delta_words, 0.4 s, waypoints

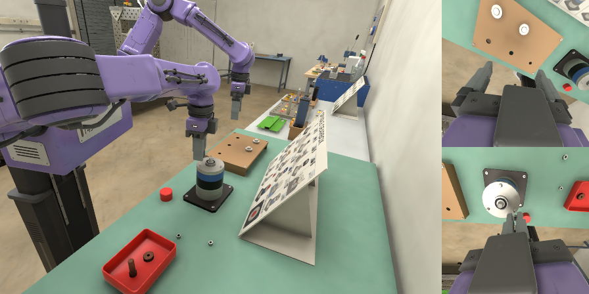R -41 329 574, 0 100 0, -22 0 -98, 9. L 80 291 867, 0 100 0, -17 0 -98, 94. Base. Camera 488, 3 46 89, 100 -7 0

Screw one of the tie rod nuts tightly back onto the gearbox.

R right 4 down 23 away 1 ccw 3 close 9 L near 1 B500500500
